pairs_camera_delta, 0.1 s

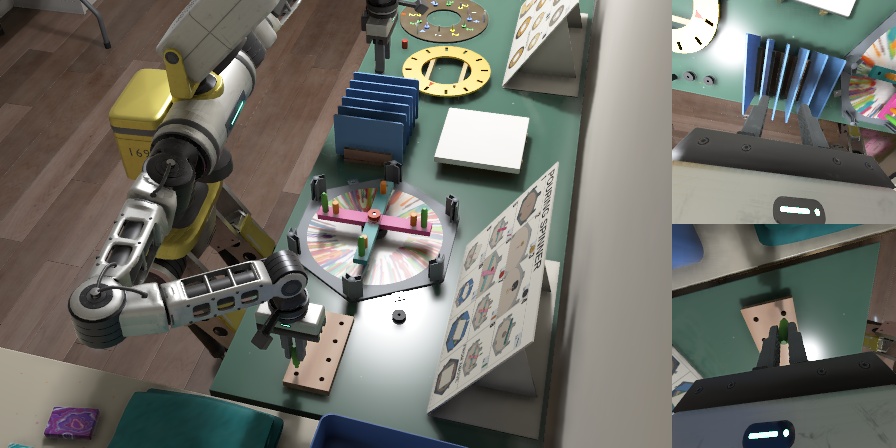R -73 229 1416, 4 71 70, -96 -16 23, 12. L 107 -375 1801, 5 71 71, -27 69 -67, 41. Base. Camera 1227, -5 -71 -70

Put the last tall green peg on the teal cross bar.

R: position x=+11 y=-47 z=-3 rotation rx=+0.0 ry=-0.1 rz=+0.0 grip=-12 | L: position x=+0 y=+0 z=+0 | base forward=+0 left=+0 turn_left=+0.0
